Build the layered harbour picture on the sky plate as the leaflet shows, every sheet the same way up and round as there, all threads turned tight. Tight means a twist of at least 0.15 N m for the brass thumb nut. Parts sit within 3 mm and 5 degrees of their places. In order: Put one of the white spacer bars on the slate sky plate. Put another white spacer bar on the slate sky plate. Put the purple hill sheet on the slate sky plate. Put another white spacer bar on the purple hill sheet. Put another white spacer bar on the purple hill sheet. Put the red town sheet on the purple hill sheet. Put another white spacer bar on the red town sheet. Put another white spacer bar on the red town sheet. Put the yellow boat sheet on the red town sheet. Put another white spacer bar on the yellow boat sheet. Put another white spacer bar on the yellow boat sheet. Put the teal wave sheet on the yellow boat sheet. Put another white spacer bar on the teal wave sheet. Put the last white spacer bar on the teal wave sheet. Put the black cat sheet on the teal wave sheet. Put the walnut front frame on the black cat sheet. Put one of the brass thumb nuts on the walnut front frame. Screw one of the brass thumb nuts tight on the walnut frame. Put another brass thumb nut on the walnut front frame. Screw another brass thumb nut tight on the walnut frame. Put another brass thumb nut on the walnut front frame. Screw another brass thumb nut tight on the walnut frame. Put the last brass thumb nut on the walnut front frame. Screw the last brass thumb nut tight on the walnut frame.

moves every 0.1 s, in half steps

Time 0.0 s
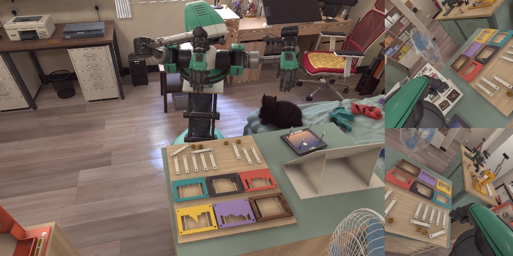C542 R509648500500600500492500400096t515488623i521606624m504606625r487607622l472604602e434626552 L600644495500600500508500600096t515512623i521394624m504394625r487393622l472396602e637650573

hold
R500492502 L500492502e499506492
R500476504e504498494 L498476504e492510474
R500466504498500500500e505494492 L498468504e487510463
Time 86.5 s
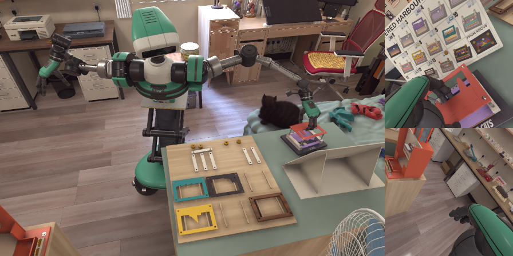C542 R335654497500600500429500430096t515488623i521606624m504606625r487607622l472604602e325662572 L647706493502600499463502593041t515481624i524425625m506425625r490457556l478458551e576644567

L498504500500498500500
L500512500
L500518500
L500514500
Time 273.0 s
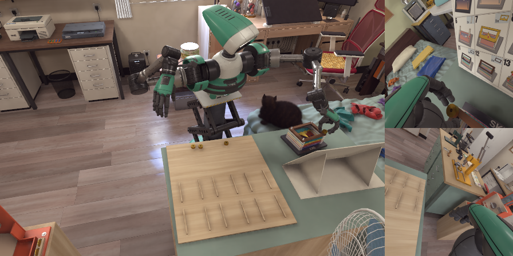C542 R473654461500600500474500403096t515488623i521606624m504606625r487607622l472604602e427662522 L669706480499600499400499506029t515476624i524431625m507431625r490460566l479461560e665648565

L498498500502380500500e446496398
L498498500502380500500e437484404
L498500500504380500500e429486411
L498496498502384500500e430498417
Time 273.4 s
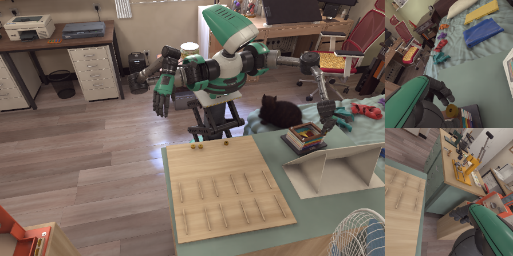C542 R473654461500600500474500403096t515488623i521606624m504606625r487607622l472604602e427662522 L669707480500600500431500428029t515476624i524431625m507431625r490460566l479461560e653645545

L498498498500390502500e433510429
L500498500500418500500e444508450
L500498500500460500500
hold
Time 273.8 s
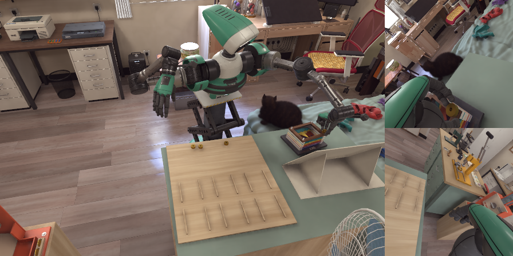C542 R473654461500600500474500403096t515488623i521606624m504606625r487607622l472604602e427662522 L669706480500600500482500402029t515476624i524431625m507431625r490460566l479461560e642647534

hold
hold
L502500500500500500500t500495500i500505500m500505500
L502500502m500510500
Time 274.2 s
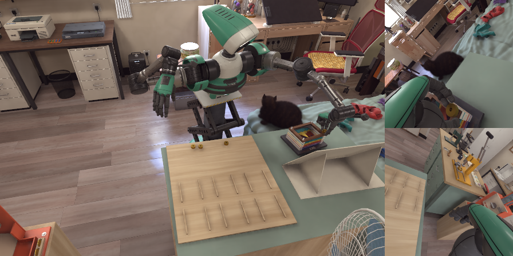C542 R473654461500600500474500403096t515488623i521606624m504606625r487607622l472604602e427662522 L669706480500600500482500402025t515473625i524434625m507433625r490460566l479461560e642647534

Lt500495500i500505500m500505500
L500500500500506500500t500495500i500505500
L500500500500534500500t500498499i500501500m500502499
L500500500500566500500t500494498i500502499m499505498r500500498l500499498
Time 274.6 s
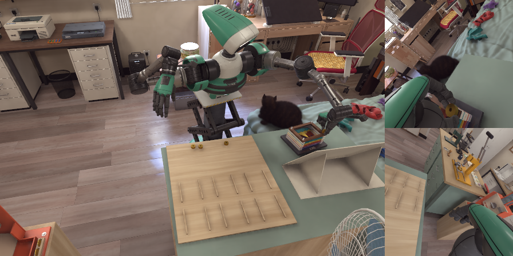C542 R473654461500600500474500403096t515488623i521606624m504606625r487607622l472604602e427662522 L669707480500600500467500406019t516471625i524437626m507436625r490460566l479461560e643646536

L500498502500594500500t500492497i499504498m499506498r500500497l501500497e538446551
L500498502500610500500t500491497l501500497
L500500504500616500500t500490497i499505498m500506498r500500497l501500497
L498500504500616500500t500488497r500500497e556482584
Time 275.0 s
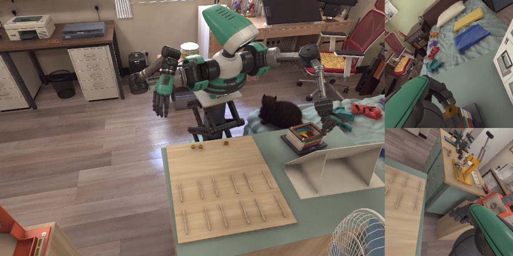C542 R473654461500600500474500403096t515488623i521606624m504606625r487607622l472604602e427662522 L669707480499600500410500457017t516470624i523438625m506438625r490460563l479461556e652636549

L498500504500612500500r500500497l500500498e561508590
L500500502500608500500t499488497i499504499r500500497l500500498
L500502502500604500500t498489497l500500498e551530595
L500500504500600500500r500499497l500499498
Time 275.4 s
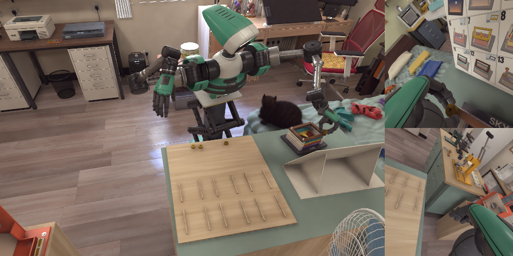C542 R473654461500600500474500403096t515488623i521606624m504606625r487607622l472604602e427662522 L669707480500600501406500533017t516470624i523437625m506437625r490460559l479461553e663638567

L502500504500598500500
L502502504500596500500
L502502504500594502500r500499498l500499499
L502502502500592502500e510522553
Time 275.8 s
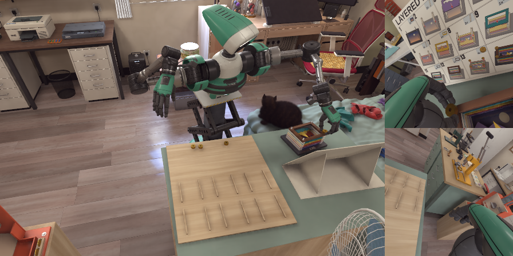C542 R473654461500600500474500403096t515488623i521606624m504606625r487607622l472604602e427662522 L669706480500600501441500581017t516469624i523437625m506437625r490459557l479460552e669645584

L504502502500590502500
L504500502500586502500t498490497m500507497r499499499l500499499
L504502502500584502500
L504500502500584502500
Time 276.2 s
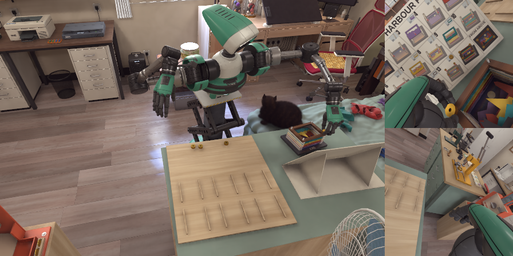C542 R473654461500600500474500403096t515488623i521606624m504606625r487607622l472604602e427662522 L669706481501600501508499600017t515469624i523437625m506437625r490458556l478458551e670649588

L504500500500588504500e502540470
L504500500500596504500
L504500500500606504500
L502500500500614502500
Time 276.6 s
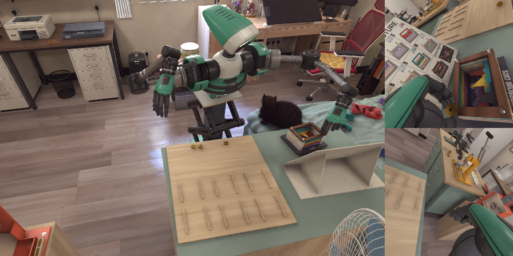C542 R473654461500600500474500403096t515488623i521606624m504606625r487607622l472604602e427662522 L669707481501600500571499570017t516469624i523437625m506437625r490458556l478458551e669655578

L502500500502616502500
L502500498502610502500
L500498498502598502500
L498498500502562502500
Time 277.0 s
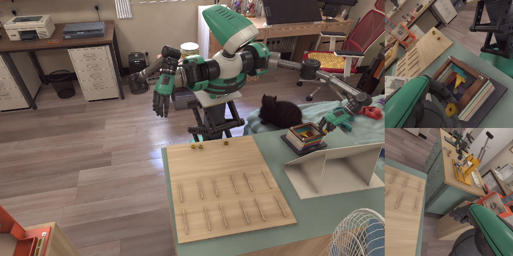C542 R473654461500600500474500403096t515488623i521606624m504606625r487607622l472604602e427662522 L670707480501600499600499504017t516469624i523437625m506437625r490458556l478458551e661658554

L498498500502524502500
hold
hold
Lt498493498i500504499m500505498r500499500
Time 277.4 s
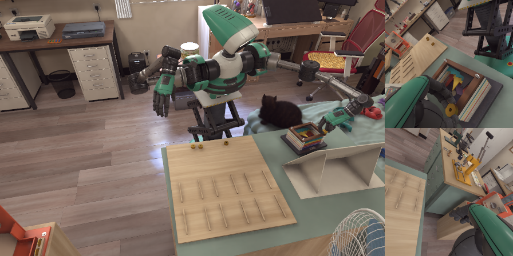C542 R474654461500600500474500403096t515488623i521606624m504606625r487607622l472604602e427662522 L670707481500600500600500499017t515469624i523437625m506437625r490458556l478458551e658658550

L500498500502494500500t499497500i500501500m500502500
L500498500502466500500t500501500i500499500m500499500r500501500
L500496500500432500500t500501500i500498500m500499500r500501500e546494583
L500498502498404500500t500501500i500498500m500498500
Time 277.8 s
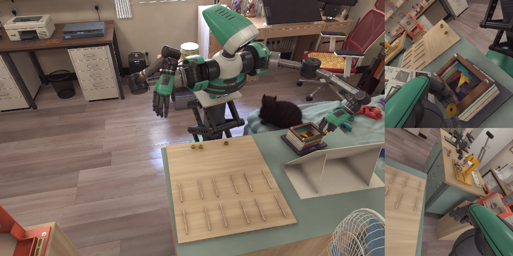C542 R473654461500600500474500403096t515488623i521606624m504606625r487607622l472604602e427662522 L670706480501600501595499531021t515471624i524435625m506435625r490458556l478458551e662658557

L500498504498388502500t500502500i500497500m500498500
L498500504498384502500t500503500i499497500m500497500e535490620
L498500502498388502500
L496500500498396500500i500499500m500498500r500502502l500501501
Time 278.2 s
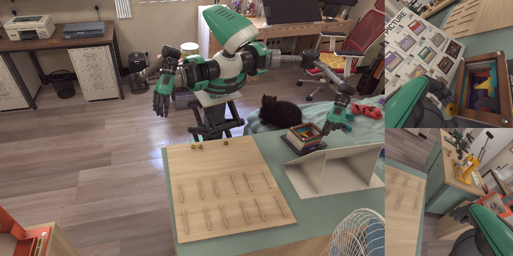C542 R473654461500600500474500403096t515488623i521606624m504606625r487607622l472604602e427662522 L670706481500600501544499590027t515474624i523432625m506433625r490458556l478458551e670655581

L498500500498402500500t500501500m500498500r500501506l501502505
L498500500498406500500t500501500r500501505l500502504
L498500500498408500500i500499500r500500504l501502504
L500500500500408500500t500501500r500500502l501501504e498480496
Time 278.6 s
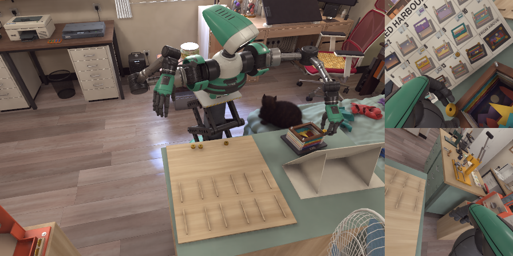C542 R473654461500600500474500403096t515488623i521606624m504606625r487607622l472604602e427662522 L669706481499600500478500598028t515475624i523431625m506431625r490460562l478461556e670654589

Re500502498 L500500498500402500500r500500502l501500504
L500498498500394498500r500500502
L500504500502386498500r500500502e489482429
L502496498502382498500r500500502
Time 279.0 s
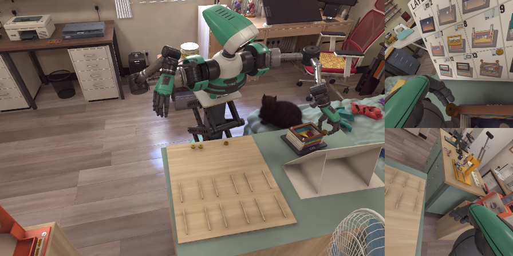C542 R474654461500600500474500403096t515488623i521606624m504606625r487607622l472604602e427662522 L669706480499600499417499556029t515475624i523431625m506431625r490460564l479461559e669650580

L502498498502380498500r500500502e471478398
L500500500502380498500
L500500500504380498500e454494395
L498500498504380500500e446498398
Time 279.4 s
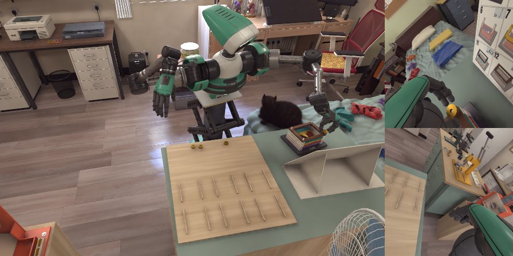C542 R473654461500600500474500403096t515488623i521606624m504606625r487607622l472604602e427662522 L669706480499600499404499474029t515475624i523431625m506431625r490460566l479461559e662647560

L498500498504380500500e435484402
L498500500504380500500e429486411
L500496500502384500500e432500423
L500502502502392500500e435516429
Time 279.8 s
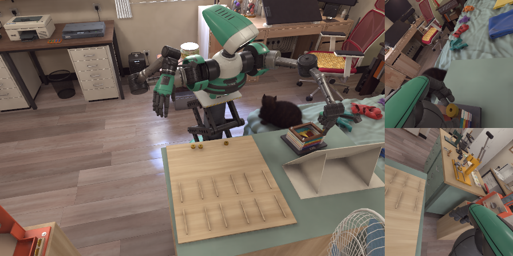C542 R473654461500600500474500403096t515488623i521606624m504606625r487607622l472604602e427662522 L669706480500600500447500415029t515475624i523431625m506431625r490460566l479461559e649646541

L500502500500418500500e446510450
L500498498498460500500
hold
L500498502500500500500
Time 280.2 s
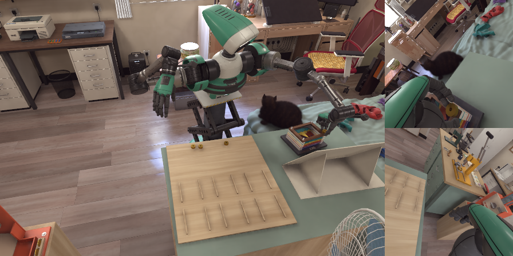C542 R473654461500600500474500403096t515488623i521606624m504606625r487607622l472604602e427662522 L669707480500600500482500402029t515475624i523431625m506431625r490460566l479461559e642647535

hold
Lt500496500i500505500m500505500
Li500509500
L500498502t500496500i500504500m500505500
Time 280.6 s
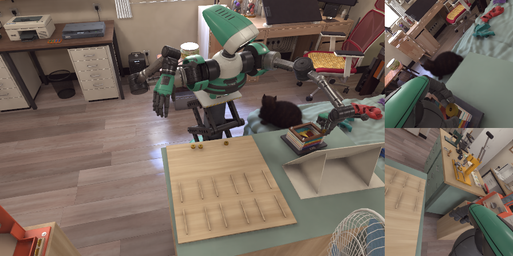C542 R473654461500600500474500403096t515488623i521606624m504606625r487607622l472604602e427662522 L669707480500600500482500402022t515472624i524436626m506435625r490460566l479461559e642647535

Lt500496500i500499500m500505500
L500500500500518500500t500496500i500499500m500505500
L500500500500550500500t500498499i500503499m500501499
L502500502500582500500t500495498i500506499m500503498r500500498l500500499e531448546
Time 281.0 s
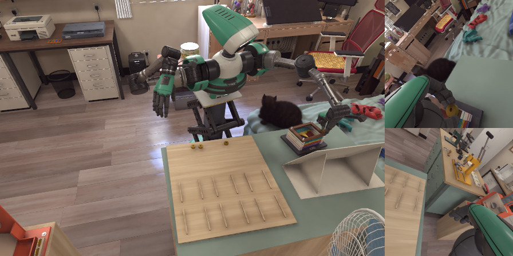C542 R473654461500600500474500403096t515488623i521606624m504606625r487607622l472604602e427662522 L669707480500600500459500409019t515470624i524435625m506437626r490460566l479461559e645645537

L502500502500604498500t500492498i499507499m500504498r500500497l500500497
L502500502502612498500t501491498m500505498l501500497
L500502502502616500500t501489497r500500497
L500502502502614502500t501488496r500500497l501499498e563502592
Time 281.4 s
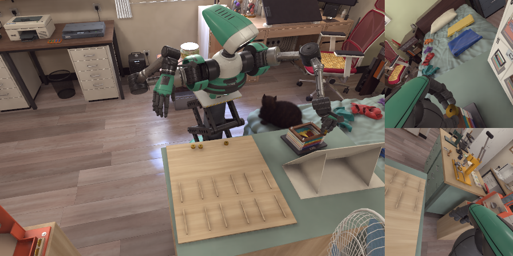C542 R473654461500600500474500403096t515488623i521606624m504606625r487607622l472604602e427662522 L669707480500600500406500467017t516470624i523438626m506439625r490460562l479461556e653635551

L500502502500612502500l500500498
L502502502500606500500t500489497i499505498r500500497l500500498
L500502502500602500500l500500498e547534593
L500502502500598500500r500499497l500499498
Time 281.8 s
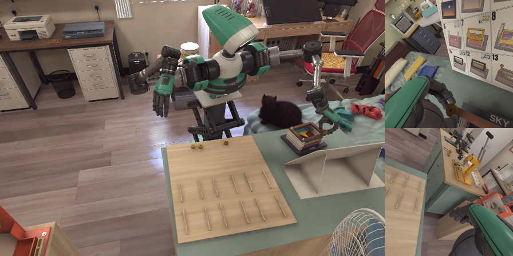C542 R473654461500600500474500403096t515488623i521606624m504606625r487607622l472604602e427662522 L669707480500600501409500542017t516469624i523437625m506438625r490460559l479460554e664639570

L502502502500596502500
L502502502500594502500
L502502502500592502500t499490497r500499498l500499498e513524563
L502502502500592502500
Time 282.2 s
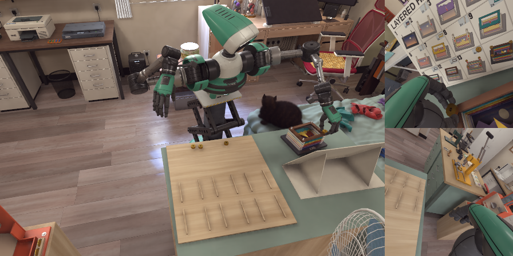C542 R473654461500600500474500403096t515488623i521606624m504606625r487607622l472604602e427662522 L669707480501600501455500590017t516469624i524437625m506438625r490459557l478459552e669646585

L502502502500588502500
L502502502500586502500m500505498r499498499
L502502502500584502500
L500500500500584502500e502530476
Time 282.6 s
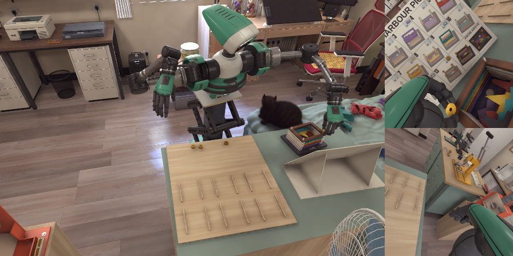C542 R473654461500600500474500403096t515488623i521606624m504606625r487607622l472604602e427662522 L669707481502600500516500599016t516469623i524436625m506438625r490457556l478458551e670650588

L500500500502592504500e501544456
L502500502502602504500
L500500502500610504500
L500500500500616502500
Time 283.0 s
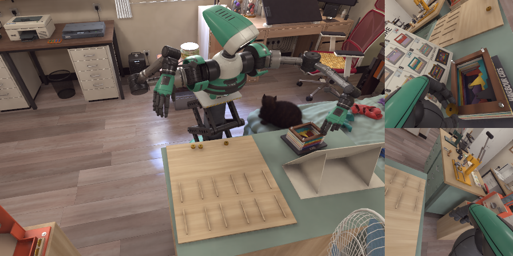C542 R473654461500600500474500403096t515488623i521606624m504606625r487607622l472604602e427662521 L670707481500600500578500563016t516468623i524436625m506437625r490457556l478458551e669657575

L500500500500614502500e455504375
L500500500500608500500
L498498500502582500500t499492498i499507498
L498498502502542500500
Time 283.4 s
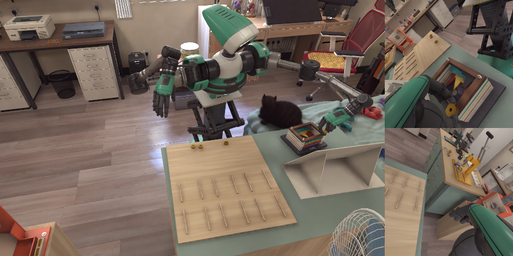C542 R473654461500600500474500403096t515488623i521606624m504606625r487607622l472604602e427662522 L669707480499600500600501501017t515469624i523437625m506438625r490457556l478458551e659658551

hold
Lt499492498i500504499m500503499
Lt499494498i500503499m500502499
Lt500497499i500502499m500501499
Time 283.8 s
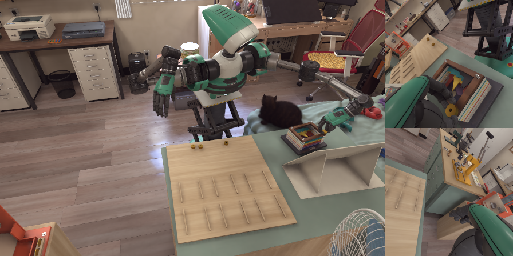C542 R473654461500600500474500403096t515488623i521606624m504606625r487607622l472604602e427662522 L669707481499600500600501499017t514470624i524437625m506437625r490457556l478458551e658658549

L500498500t501500500i499500500m500501500
L500498500500482498500t501501500i499499500m500499500e516492523
L500496500500448498500t500502500i500498500m500499500
L502496502500416500500t500502500i500498500m500498500
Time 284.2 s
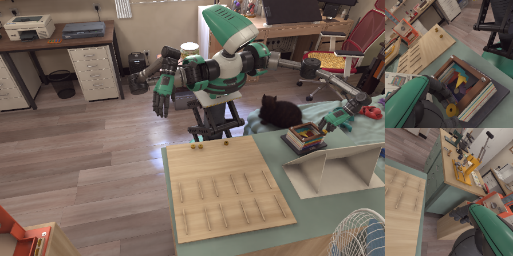C542 R473654461500600500474500403096t515488623i521606624m504606625r487607622l472604602e427662522 L670707480501600501597499523021t515472624i524435625m506436625r490457556l478458551e661657555

L502496504498394500500t500502500i500497500m500497500e553492623
L500498504498386500500t500502500m500497500
L498498502498386500500
L498500500496390502500
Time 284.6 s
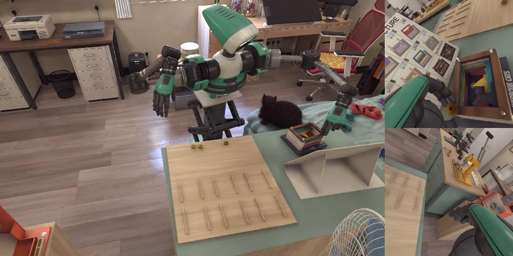C542 R473654461500600500474500403096t515488623i521606624m504606625r487607622l472604602e427662522 L670706481501600502552498585026t514474624i524432625m506433625r490457556l478458551e669655578

L498498500496398500500e507482572
L498498500496404500500i500499500m500499500r500502504l500501504
L498498498498408500500t501501500r500501504l500501503
L498500498498408500500r500501503
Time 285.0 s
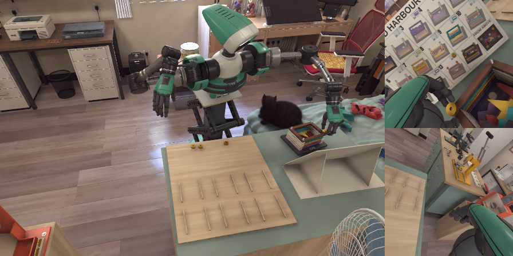C542 R473654461500600500474500403096t515488623i521606624m504606625r487607622l472604602e427661522 L669706481499600501487499599027t515474624i524432625m506432625r490458559l478459554e670652588

L498498498498406498500m501499500r501502504l501502503
L498500498500396498500l501502503
L500498498500386498500r500502504l500500502
L500498498500382498500r500500502l500500502
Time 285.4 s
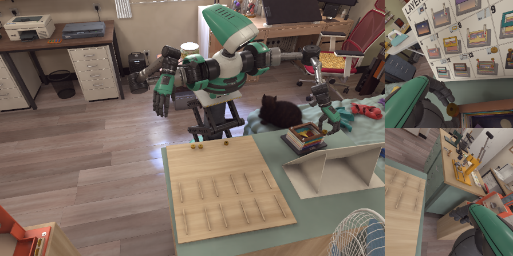C542 R473654461500600500474500403096t515488623i521606624m504606625r487607622l472604602e427661522 L669706481499600500422499563028t515475624i524432625m507431625r490461563l478461556e669650582

L500498498500380498500r500500502
L498500498502380498500t500501501e464482390
L498498498502380498500r500500502l501500502
L498496498502380498500r500499501e450498397
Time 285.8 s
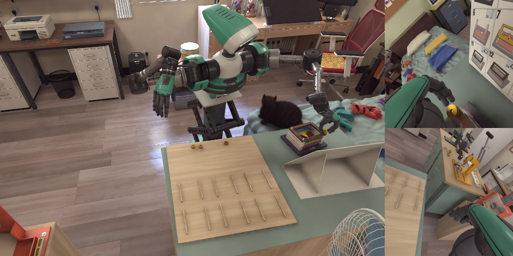C542 R473654461500600500474500403096t515488623i521606624m504606625r487607622l472604602e427662522 L669706480500600499402499482029t515476625i524432625m507431625r490461565l479461559e663647562

L498498500502380500500e441488400
L498500500502380500500e431478409
L500498498502382500500e430494417
L498498498500388500500e435510427
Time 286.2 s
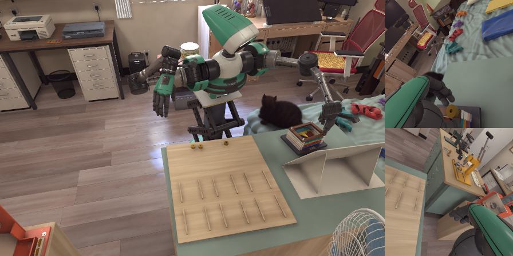C542 R473654461500600500474500403096t515488623i521606624m504606625r487607622l472604602e427662522 L669707480500600500449500414029t515476625i524432625m507431625r491460566l479461559e650645543

L498502500500404500500e442516440
L500500500500444500500
L500498500500480500500
hold
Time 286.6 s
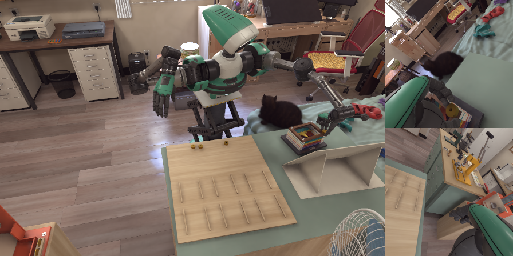C542 R473654461500600500474500403096t515488623i521606624m504606625r487607622l472604602e427662522 L669707480500600500482500402029t515476625i524432625m507431625r491460566l479461559e643648535

hold
Lt500495500i500503500m500503500
Lt500494500i500505500m500505500
Lt500494500
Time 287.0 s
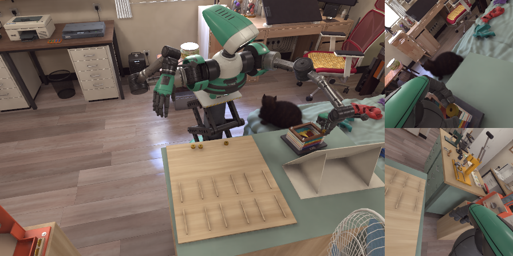C542 R473654461500600500474500403096t515488623i521606624m504606625r487607622l472604602e427662522 L669707480500600500482500402023t515472625i524434625m507434625r491460566l479461559e643648535

L502500500500506500500t500494500i500505500m500505500
L502500500500534500500t500499499i500501500m500501500e509472515
L500500502500566500500t500494498i500502499m499502499
L500500504500594500500t501490497i499504499m499505498r499500497l500500498
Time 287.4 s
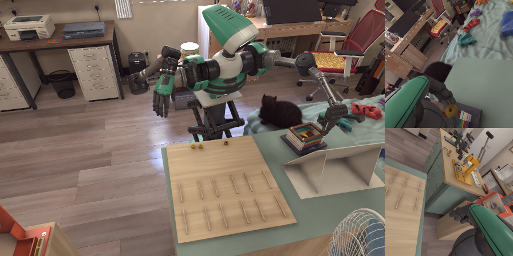C542 R473654461500600500474500403096t515488623i521606624m504606625r487607622l472604602e427662522 L669707480500600500452500412018t516470624i524437625m506436625r491460566l479461559e645643538

L500500504500608500500t500486496i499505498m500506497
L500500504502616500500t499487496m500505498r500500497l501500497
L500502504502616500500t499487496r500500497
L500502504502614500500l501499498e559502592
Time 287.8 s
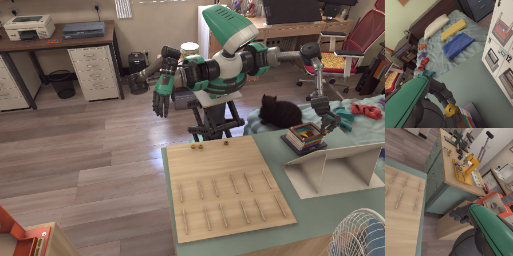C542 R473654461500600500474500403096t515488623i521606624m504606625r487607622l472604602e427662522 L669707480500600500403500476016t517469624i523438625m506437625r490460562l479461556e655635553

L502500506500610500500t498487496r500500497l500500498
L502502504500606500500i499505499l500500498e553530598
L502502504500602500500r500499497l500500498
L504502504500598500500
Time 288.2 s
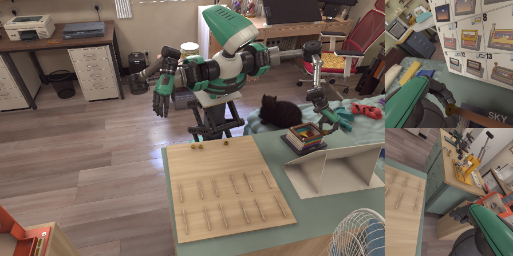C542 R473654461500600500474500403096t515488623i521606624m504606625r487607622l472604602e427662522 L668707480500600501409500541016t517468624i523437625m506436625r490460559l479460554e665640572

L504502504500596500500t497488497m500506498r500499498l500499498
L504502504500594500500
L504502504500592502500
L506502504500590502500r499499499l500499499
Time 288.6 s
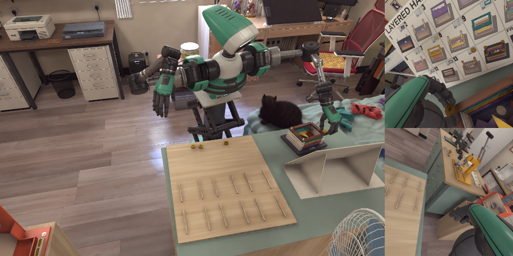C542 R473654461500600500474500403096t515488623i521606624m504606625r487607622l472604602e427662522 L668707481500600501462499593016t515468624i523437625m506436625r490459557l479459552e669646586

L506502502500588502500
L506502502500586502500
L506500500498586502500r500498499
L504500500498588500500e502536470
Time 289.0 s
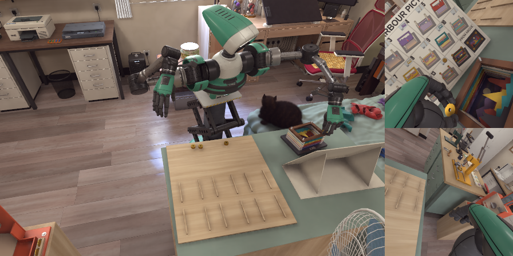C542 R473654461500600500474500403096t515488623i521606624m504606625r487607622l472604602e427662522 L669707481500600501523499597016t515468624i523437625m506436625r490457556l478459551e670651587

L504500500500596500500
L506500500500606502500
L504500498500614502500
L504500498500616502500
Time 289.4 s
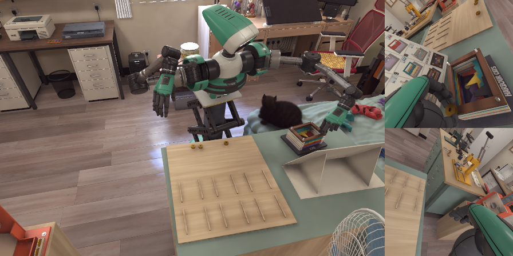C542 R473654461500600500474500403096t515488623i521606624m504606625r487607622l472604602e427662522 L670707481501600500584499554016t515468624i523437625m506436625r490457556l478459551e668656573

L502500496500612502500
L500500496502600502500
L498498498502562502500e452494417
L498498498502524500500
